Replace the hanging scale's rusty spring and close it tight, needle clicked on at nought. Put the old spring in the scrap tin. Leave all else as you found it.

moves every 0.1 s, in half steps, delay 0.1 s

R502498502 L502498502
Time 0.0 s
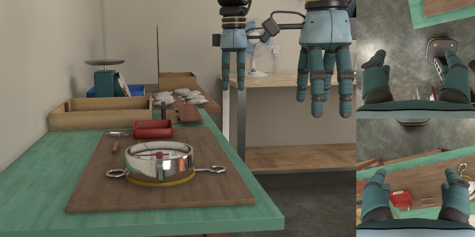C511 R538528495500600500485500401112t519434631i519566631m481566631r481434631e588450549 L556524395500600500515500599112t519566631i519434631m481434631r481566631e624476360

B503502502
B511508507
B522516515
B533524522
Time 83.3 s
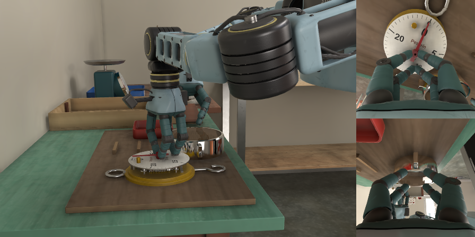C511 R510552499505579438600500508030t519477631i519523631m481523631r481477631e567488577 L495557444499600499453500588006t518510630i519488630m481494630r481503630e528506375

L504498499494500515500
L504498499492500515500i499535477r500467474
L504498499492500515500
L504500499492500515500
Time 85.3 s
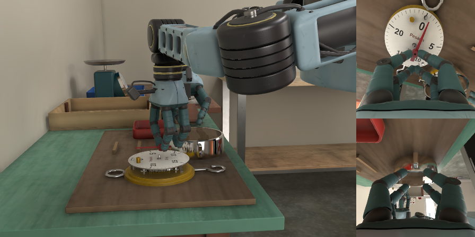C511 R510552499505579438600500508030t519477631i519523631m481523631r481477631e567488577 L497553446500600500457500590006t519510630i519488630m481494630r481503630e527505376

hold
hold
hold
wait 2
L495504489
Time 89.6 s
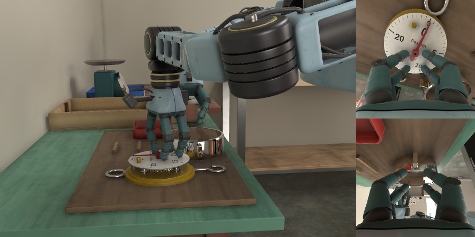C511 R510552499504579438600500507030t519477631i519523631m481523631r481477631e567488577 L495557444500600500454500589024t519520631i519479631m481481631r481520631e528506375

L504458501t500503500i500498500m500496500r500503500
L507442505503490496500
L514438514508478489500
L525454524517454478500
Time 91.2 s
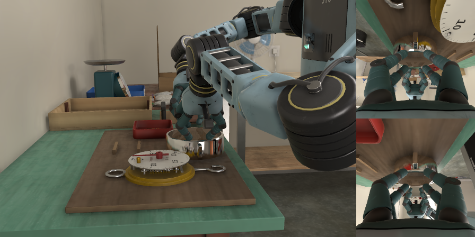C511 R510552499504579438600500507030t519477631i519523631m481523631r481477631e567488577 L513551463496579561400500492029t519523631i519477631m481477631r481523631e544524360

hold
hold
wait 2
R500510498500498500500t500502499i500497499m500497499r500504499 L502512498t500498500i500502500m500502500r500497500
R501522496t500507498i500490497m500490497r500511497 L502524498502498502500t500493498i500510498m500510498r500490498
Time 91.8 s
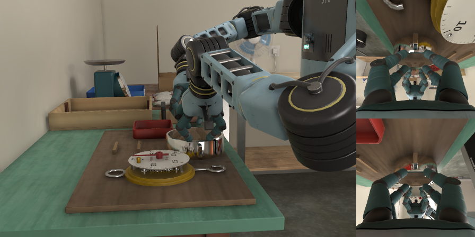C511 R510552499505579438600500508030t519477631i519523631m481523631r481478631e567488577 L513552463496579561400500493029t519523631i519477631m481477631r481522631e545525360

R501528496502498500500t500503499i500496499m500496499r500504499 L503530496t500497499i500504499m500504499r500496499
R501526496t500507498i500490497m500490497r500510497 L503528496t500492498i500511497m500511497r500489497
R502518498t500498502i500503502m500503502r500496502 L502518498500500500500t500502501i500497501m500497501r500504501
hold
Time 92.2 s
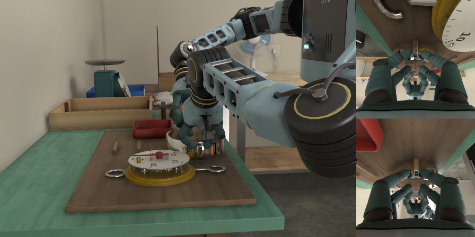C511 R510556499505579439600500509017t519483629i519515629m481516629r481485629e565489577 L513557462495579562400500492015t519516630i519485629m481484629r481515629e546526359

Rt500496502 Lr500506502
R502498498500500500500t500505500i500497501m500497501r500503501 L502498498t500497501i500502501m500502501r500498501
hold
Ri500495500m500495500r500505500 Lt500495500
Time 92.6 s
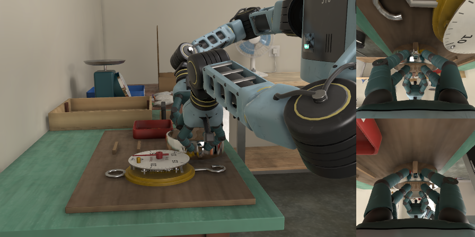C511 R510557499505579439600500508020t519482631i519518631m481518631r481482631e565489577 L513557463495579562400500492020t519518631i519482631m481481631r481518631e546527360

Rt500505500i500495500m500495500r500506500 Lt500494500i500504500m500504500r500495500
Rt500505500i500495500m500495500r500506500 Lt500494500i500505500m500505500r500495500
Rt500505500i500497500m500495500r500506500 Lt500495500r500495500
Rt500505500i500500499m500495500r500506500 Lt500494500i500505500m500505500r500495500
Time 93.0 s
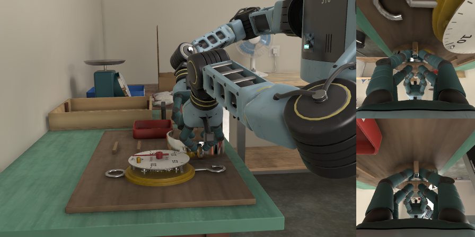C511 R510557499505579439600500508008t519489631i519513632m481512631r481489632e565489577 L513557463495579562400500492008t519511632i519487631m481487631r481512631e546526359

Rt500500499m500495500r500507499 Lt500499500i500499500m500505500r500495500
Rt500499500i500500499m500495500 Lr500495500
Rt500502499i500497499m500499499r500502499 Li500500499m500505500r500495500
Rt500509497i500486495m500489494r500511494 Lt500500499m500505500r500496500
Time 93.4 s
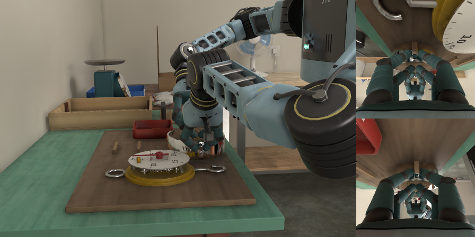C511 R510557499505579439600500508009t519489631i519514631m481508631r481493631e565489577 L513557463495579562400500492009t519510632i519486631m481492631r481507631e546526359

Rt500516493i500477489m500480488r500521488 Lt500494498i500507498m500505498r500495498
Rt500513494i500480491m500483491r500518490 Lt500486494i500519492m500516491r500484491
Rt500509496i500485494m500488494r500512494 Lt500480490i500529485m500526483r500474483
Rr500512494 Lt500485492i500524488m500520487r500479487
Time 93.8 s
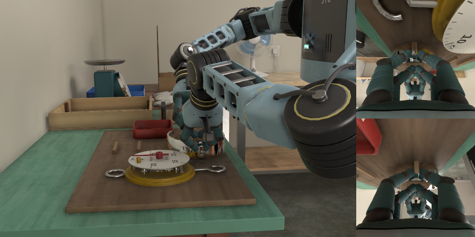C511 R510557499505579439600500508005t519492630i519513631m481506630r481495630e565489577 L513557463495579562400500492004t519508631i519487631m481494630r481505630e546526359

Lt500491496i500515494m500511494r500488494
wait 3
R502492500 L502492498
R502486500 L502486498
R502480498 L502480498
R502480498 L502480498
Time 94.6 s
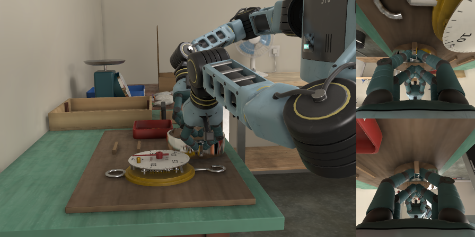C511 R510556499505579439600500508005t519492630i519513631m481506630r481495630e565489577 L513556463495579562400500492005t519508631i519487631m481494630r481505630e546526359

R502484498
hold
Rt500510496i500483493m500487494r500514493 L502496498t500490495i500517492m500513493r500487492
Rt500512495i500480491m500484492r500517491 Lt500488494i500520490m500516491r500484490
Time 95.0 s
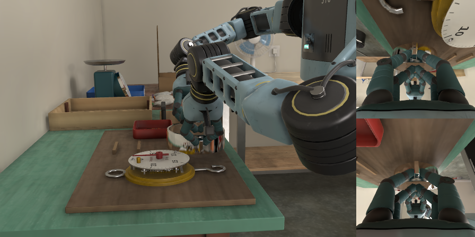C511 R510554499505579439600500508005t519492630i519513631m481506630r481495630e566488577 L513554463495579562400500492005t519508631i519487631m481494630r481505630e546525360

Rt500514493i500477488m500481489r500520488 Lt500486493i500523488m500519489r500481488
Rt500516492i500475486m500478487r500522486 Lt500484492i500525486m500522487r500478487
Rt500518491i500472484m500475485r500525484 Lt500482491i500528484m500524485r500476485
R500494498t500519489i500470481m500473482r500527481 L500494498t500481489i500530482m500527482r500473482
R500470498i500470482r500527482 L501470496
R499442494 L499444492
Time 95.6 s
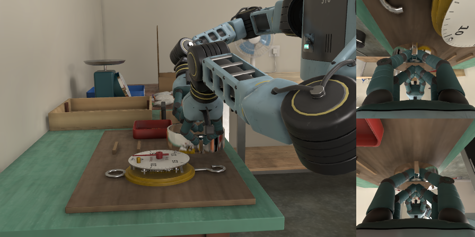C511 R510553499505579439600500508004t519492630i519512631m481506630r481496630e566488577 L513553463495579562400500492004t519508631i519488631m481494630r481505630e545525360

R489432474 L490432472
R474438450e450476483 L477438448500498500500e496480487
R458460422500498500500 L460462420e514472453
R447480402 L451482401500498500500
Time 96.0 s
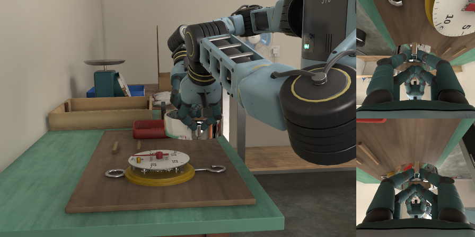C511 R507542493505579439600500509004t518492630i519512631m481506630r481496630e559485575 L510542457494579561400500491003t518507630i519488631m481495630r481504630e545521356

R442492393500498500500 L444494392500498500500
R440496391500498500500 L444496390
R442496393500498502500 L446498390500498500500
R445500398500498502500 L449500396
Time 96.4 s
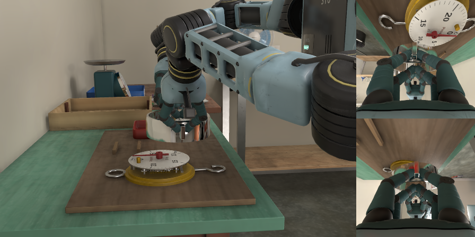C511 R498541477507579439599499510004t518492630i519512631m481506630r481496630e544481566 L501541441494578562400500490003t518507630i519488631m481495630r481504630e549517348

R457508418 L461508416500496500500
R470516441 L474514440
R484514470 L486514468
hold
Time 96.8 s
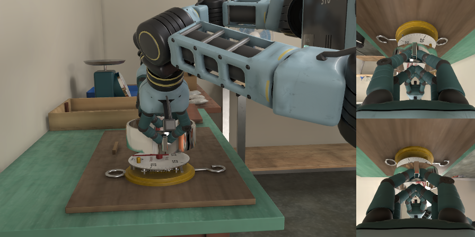C511 R489542461508579439599499512004t518492630i519512631m481506630r481496630e531480554 L493542425493578562401500489003t518507630i519488631m481495630r481504630e554515342

L500500498498500502500
hold
hold
R503514504 L504514503
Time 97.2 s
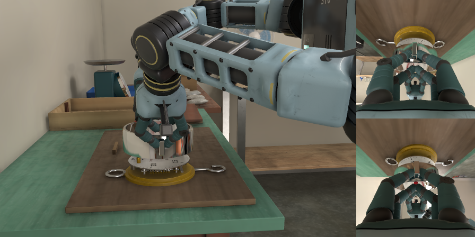C511 R488543460507579439599500511004t518492630i519512631m481506630r481496630e530481552 L492543423493578562401500489003t518507630i519488631m481495630r481504630e555515342

R503530506 L503528504
R503542506 L503540504
R501544504 L504542503
R502538502 L504538501
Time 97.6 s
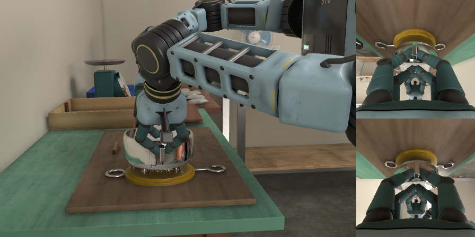C511 R488548460507579439599500511004t518492630i519512631m481506630r481496630e529484552 L493549424493578562401500489003t518507630i519488631m481495630r481504630e556517342

R502530502 L504530501t500482490i500531481
R502524502 L502522500
R504520503t500514493i500476487m500479488r500521487 L502518500t500486493i500524487m500521488r500479488
Rt500505498i500491497m500493497r500507497 Lt500495498i500509497m500507497r500493497
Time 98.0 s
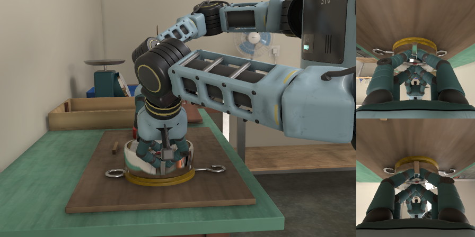C511 R488554460507579439599500511004t518492630i519512631m481506630r481496630e529486551 L493554424493578562401500489003t518508630i519488631m481495630r481504630e556518342

R502506502t500499500i500501500m500501500r500499500 Lt500501500i500499500m500499500r500501500
Rt500497500i500503500m500503500r500497500 Lt500503500i500497500m500497500r500503500
Rt500495500i500505500m500505500r500495500 Lt500505500i500495500m500495500r500505500
Rt500487500i500512499m500513500r500486500 Lt500513499i500487499m500487500r500514500
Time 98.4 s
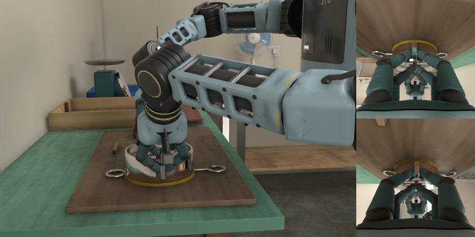C511 R488555460507579439599500511008t518490631i519515631m481508630r481494631e529486551 L493555424493578562401500489008t518510631i519486631m481492630r481507630e557518342

Rr500486501 Lt500512500i500489500m500487501
Ri500505500m500510501 L502500502t500508501i500496500r500511501
Rt500497500i500499500
Rr500497500
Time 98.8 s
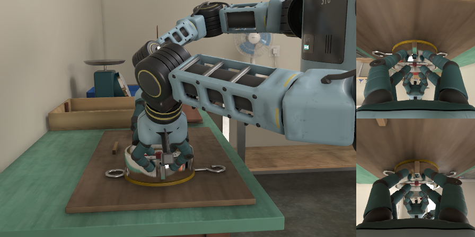C511 R488555460507579439599500511030t518478631i519524631m481520631r481480631e529486551 L493555424493579561401500489030t518522631i519476631m481480631r481520631e557518343

Ri500498500m500502500 Lr500502500
Lm500499500
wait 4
R504498503
L502498502
hold
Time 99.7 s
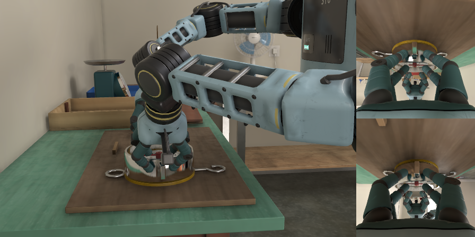C511 R488555460507579439599500511028t518478631i519522631m481522631r481478631e529486551 L493555424493579561401500489028t518522632i519478631m481478631r481522631e556518343

R502500502
hold
hold
R503470504
R506442513 L504494501t500505499i500495500m500494500r500505500
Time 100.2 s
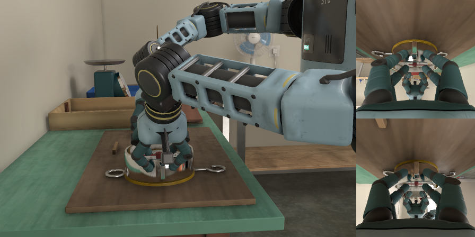C511 R488555461507579439599500511028t518478631i519522631m481522631r481478631e529486552 L493555424493579561401500489028t518522632i519478631m481478631r481522631e556518343

R516432547 L503472504t500517499i500483500m500483500r500517500
R526444580 L502452512494500499500t500528500i500471500m500471500r500528500
R532458607e575490573 L499450536468500496500t500536500i500463500m500463500r500537500
R533468613e582496569 L498462562439500492500t500538494i500460494m500460494r500540494
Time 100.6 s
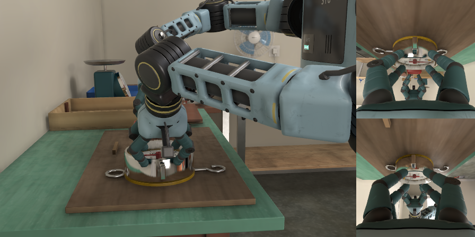C511 R491544470506579439599500511028t518478631i519522631m481522631r481478631e538482562 L493550425493580559401500489066t518542632i519460632m481460632r481540632e552516344

R531476601 L493476582419500489500t500537487i500458486m500458486r500542486
R524484580 L493484586413498490500t500532483i500463481m500463481r500537481
R516490547 L495498570428498494500t500522486
L500510546448500497500t500513491
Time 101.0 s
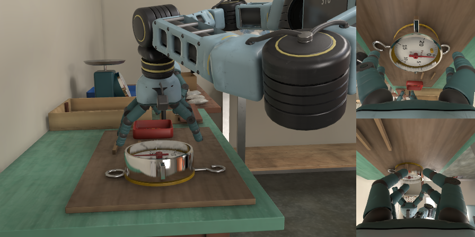C511 R496540487506579439599500511028t518478631i519522631m481522631r481478631e550483570 L491547438499599517401501488112t518586619i519414620m481414620r481586620e531508369

L501514520
R503498496500500500500 L501508504490500501500
L502502498
hold
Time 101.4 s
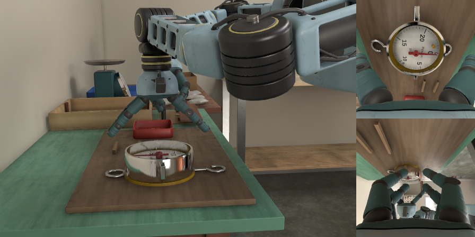C511 R496540488507579439599500511028t518478631i519522631m481522631r481478631e551483571 L491549442500600500401500488112t518595612i519406613m481406613r481594613e528506376

hold
hold
hold
hold
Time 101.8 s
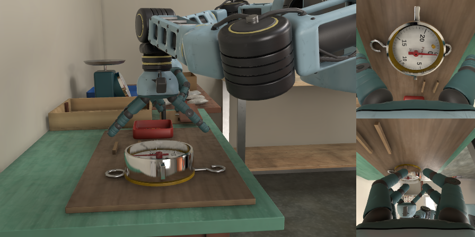C511 R496540488507579439599500511028t518478631i519522631m481522631r481478631e551483571 L491548442500600500401500488112t518595612i519406613m481406613r481594613e528506376

hold
hold
R503498496 L503500496
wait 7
L500514498
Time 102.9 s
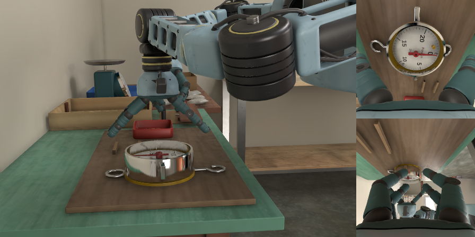C511 R496540488507579439599500511028t518478631i519522631m481522631r481478631e551483571 L491549442500600500401500488112t518595612i519406613m481406613r481594613e528506376

L500530498
L500542498500500498500
L500544498
L502544498
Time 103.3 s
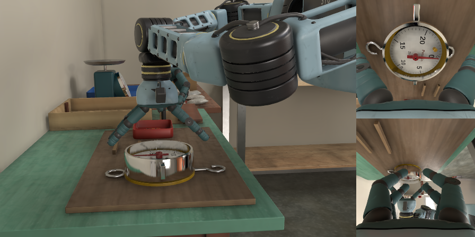C511 R496540488507579439599500511028t518478631i519522631m481522631r481478631e551483571 L491554442501600500401501488112t518595612i519406613m481406613r481594613e528508376

L502538498t500494505i500505504m500505504r500495504
L502524498
Lt500495504r500495504
L502502498t500496502i500503502m500503501r500495503
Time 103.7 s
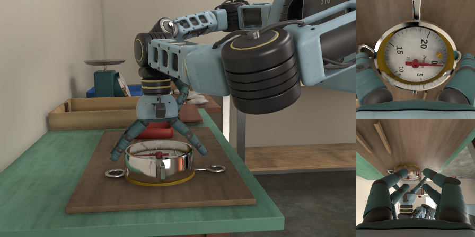C511 R496540488507579439599500511028t518478631i519522631m481522631r481478631e551483571 L491560442501600500401501488112t518590617i519410617m481410617r481590616e529511376

Lt500497502i500504502m500503502r500495503
Lt500496502m500504502r500495503
Lt500495503i500504502m500505503r500495503
Li500505503m500505503r500495503
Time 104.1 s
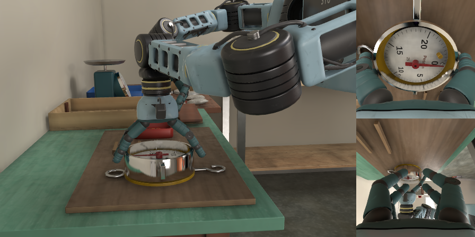C511 R496540488507579439599500511028t518478631i519522631m481522631r481478631e551483571 L491560442501600500401501488112t518585619i519414619m481414619r481585620e529511376

Lt500501500i500505503m500505503r500495503
Li500505503m500500499r500501499
Lt500495503i500506504m500506504r500494504
Li500506504m500507504r500493504
hold
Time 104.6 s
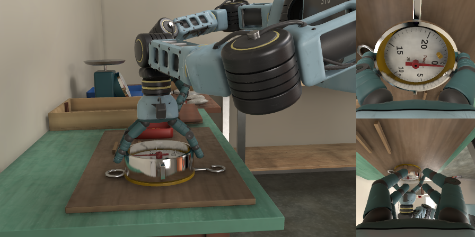C511 R496540488507579439599500511028t518478631i519522631m481522631r481478631e551483571 L491560442501600500401501488112t518584621i519418621m481417621r481583621e529511376

L502506498t500497502i500506504
L502510498500504500500t500498501i500507504
L502510498500522500500
R500500498 L502510498500544500500
L502508498500574502500
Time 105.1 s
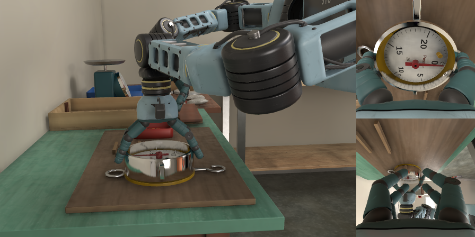C511 R497540488507579439599500511028t518478631i519522631m481522631r481478631e550483570 L491560442501600500400501496112t518583620i519418621m481418621r481582621e529510376

L502508498500600502500
L502508498500614500500
L500508498500620500500
L502508498500620500500
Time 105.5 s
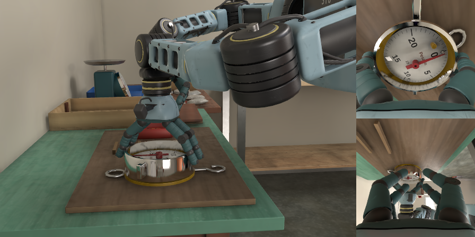C511 R496540488507579439599500511028t518478631i519522631m481522631r481478631e550483570 L491561442501600500411501545112t518583620i519417621m481418621r481582621e528508376

L503508496502620500500
L502508498502620500500
L500508498502620500500
L500508498502620502500
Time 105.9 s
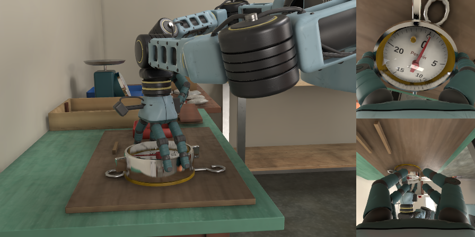C511 R496540488507579439599500511028t518478631i519522631m481522631r481478631e550483570 L491561442501600499474501596112t518583620i519417621m481417621r481582621e528505375

L500508498502620500500
L502508498500620500500
L500508498500620500500
L500508498502620500500
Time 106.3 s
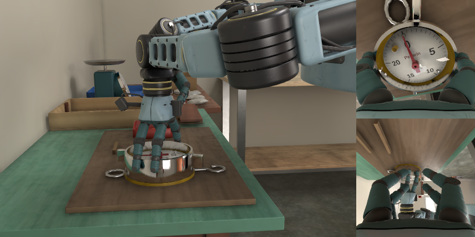C511 R496540488507579439599500511028t518478631i519522631m481522631r481478631e550483570 L491561442500600499538501593112t518583620i519417621m481418621r481582621e527503375

L500508498502618498500
L502508498500600498500
L502508498500578498500
L502508498500552500500
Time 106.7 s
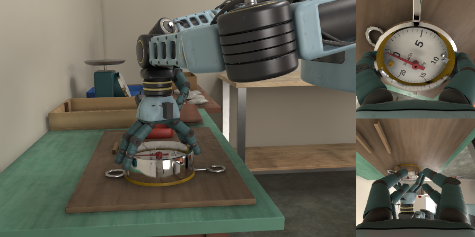C511 R496540488507579439599500511028t518478631i519522631m481522631r481478631e550483570 L491561442499600500592501540112t518583620i519417621m481418621r481582621e527501374

L500508498500534500500
L500508498500530498500
L500510498500532498500
L502512498500536498500i500508505m500506504
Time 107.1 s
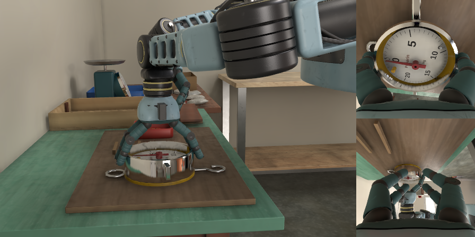C511 R496540488507579439599500511028t518478631i519522631m481522631r481478631e550483570 L491561442499600500598501520112t518583620i519418621m481418621r481582621e527500374

L502512498500536500500
L502512498500532498500
L502512498500526498500
hold
